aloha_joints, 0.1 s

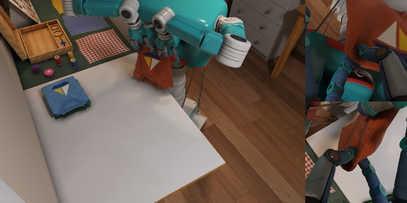R joints 98 44 -59 123 121 -89 116, 259 -63 223, -22 11 -97, 95 -21 -24, 4, tips 0 -7 124, 84 0 118, 0 10 124, -75 0 122. L joints 108 45 -68 122 -54 86 86, 254 66 225, -23 -3 -97, 94 -25 -22, 2, tips 0 8 123, 75 0 122, 0 -7 124, -75 0 122. Torso joints 369. Base. Camera 1077 497 982, -55 -34 -76, -53 85 0
[1.878, 0.777, -1.186, 2.121, -0.936, 1.493, 1.505, 0.02, 0.000, 0.008, 0.123, 0.075, 0.000, 0.122, 0.000, -0.007, 0.124, -0.075, 0.000, 0.122, 1.719, 0.759, -1.025, 2.142, 2.113, -1.548, 2.032, 0.03, 0.000, -0.007, 0.124, 0.084, 0.000, 0.118, 0.000, 0.010, 0.124, -0.075, 0.000, 0.122, 0.369, 0.000, 0.000, 0.000]

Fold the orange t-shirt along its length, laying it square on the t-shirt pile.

[1.884, 0.757, -1.180, 2.161, -0.895, 1.470, 1.559, 0.00, 0.000, -0.004, 0.116, 0.075, 0.000, 0.122, 0.000, 0.011, 0.112, -0.075, 0.000, 0.122, 1.703, 0.755, -1.008, 2.201, 2.141, -1.509, 2.079, 0.00, 0.000, 0.007, 0.116, 0.085, 0.000, 0.118, 0.000, -0.009, 0.113, -0.075, 0.000, 0.121, 0.368, 0.000, 0.000, 0.000]
